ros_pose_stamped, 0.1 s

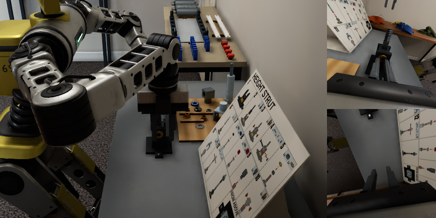R 329 -253 191, 0 0 -100, 100 -1 0, 28. L 324 35 52, -1 -96 -27, -100 0 1, 12. Base. Camera 307 -1039 669, 3 89 -46, 100 -3 0
right_pose: {position: {x: 0.3292, y: -0.2531, z: 0.1913}, orientation: {x: 0.710, y: 0.704, z: 0.000, w: 0.001}}
right_gripper: {position: 0.0275}
left_pose: {position: {x: 0.3237, y: 0.0347, z: 0.0524}, orientation: {x: 0.564, y: -0.564, z: 0.424, w: 0.429}}
left_gripper: {position: 0.0123}
base: {forward: 0.0000, left: 0.0000, turn_left: 0.000}

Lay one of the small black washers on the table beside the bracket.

right_pose: {position: {x: 0.3295, y: -0.2546, z: 0.1906}, orientation: {x: 0.710, y: 0.704, z: 0.001, w: 0.000}}
left_pose: {position: {x: 0.3228, y: 0.0275, z: 0.0524}, orientation: {x: 0.564, y: -0.565, z: 0.423, w: 0.429}}
left_gripper: {position: 0.0122}
base: {forward: 0.0000, left: -0.0002, turn_left: 0.000}
